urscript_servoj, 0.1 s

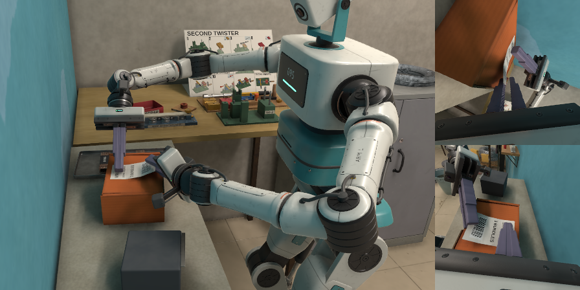R joints 79 23 -81 63 -57 58 -62, 591 33 100, 3 79 -61, 100 -4 0, 0. L joints 62 57 -83 109 -33 15 37, 504 37 108, 37 -90 -23, 50 -2 87, 13. Torso joints 340. Base. Camera 532 988 610, -18 -89 -43, -98 18 4
servoj([1.3809, 0.4053, -1.4091, 1.0989, -0.9870, 1.0185, -1.0875]) # right
rq_move(255) # right
servoj([1.0886, 0.9969, -1.4503, 1.8989, -0.5679, 0.2583, 0.6428]) # left
rq_move(229) # left
set_torso([0.340])
set_base([0.000, 0.000, 0.0000])

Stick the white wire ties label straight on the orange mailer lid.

servoj([1.3787, 0.4010, -1.4156, 1.0916, -0.9923, 1.0224, -1.0874]) # right
servoj([1.0864, 0.9936, -1.4468, 1.8910, -0.5660, 0.2635, 0.6408]) # left
